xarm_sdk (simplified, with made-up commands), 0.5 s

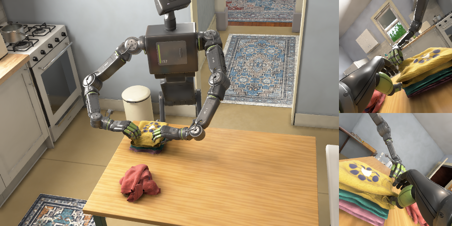R 475 -201 86, 18 61 -77, 21 74 64, 31, tips 15 24 125, 21 69 126, 4 70 125, -13 70 121, -28 72 110. L 514 -76 87, -14 -64 -75, 13 74 -66, 30, tips 15 -24 124, 21 -69 125, 4 -70 125, -12 -70 121, -27 -72 109. Base. Camera 2115 161 1352, -82 -9 -56, -4 100 -9
right.set_servo_cartesian([474.8, -201.0, 86.1, 140.5, 0.1, 164.1])
right.set_gripper_position(272)
right.move_thumb(15.4, 23.7, 124.5)
right.move_index(20.9, 69.5, 125.6)
right.move_middle(3.7, 69.5, 125.4)
right.move_ring(-12.8, 69.9, 121.3)
right.move_little(-27.5, 71.8, 109.7)
left.set_servo_cartesian([514.0, -76.0, 87.3, -138.9, -1.2, 168.7])
left.set_gripper_position(268)
left.move_thumb(15.2, -24.2, 124.2)
left.move_index(21.1, -69.3, 125.4)
left.move_middle(4.1, -69.6, 125.3)
left.move_ring(-12.4, -70.0, 121.3)
left.move_little(-27.2, -71.6, 109.4)
base.move(0.0, 0.0, 0.0)

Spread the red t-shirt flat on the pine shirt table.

right.set_servo_cartesian([466.8, -233.1, 87.1, 140.5, 0.1, 164.0])
right.move_thumb(15.4, 23.9, 124.6)
right.move_index(20.9, 69.5, 125.7)
right.move_middle(3.6, 69.8, 124.8)
right.move_ring(-12.9, 70.0, 121.3)
right.move_little(-27.5, 71.9, 109.7)
left.set_servo_cartesian([520.8, -46.5, 88.1, -138.9, -1.2, 168.7])
left.set_gripper_position(269)
left.move_thumb(15.2, -24.4, 124.2)
left.move_index(21.1, -69.0, 125.4)
left.move_middle(4.1, -69.5, 125.4)
left.move_ring(-12.4, -70.1, 121.3)
left.move_little(-27.1, -71.6, 109.3)
